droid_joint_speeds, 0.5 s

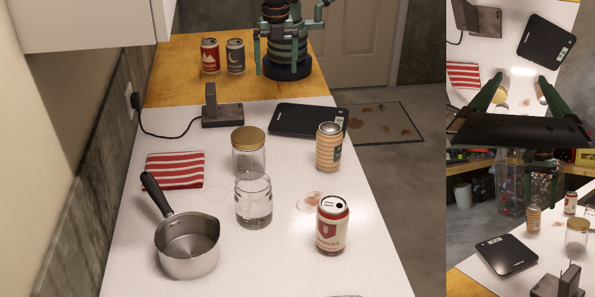R joints 11 19 91 71 -11, 428 -83 1132, -1 0 -100, 0 100 0, 80. Camera 1585 -204 1707, -82 -2 -58, 2 100 -7

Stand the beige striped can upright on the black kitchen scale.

[-0.32, 0.66, -0.83, 0.16, 0.32, 0.00]
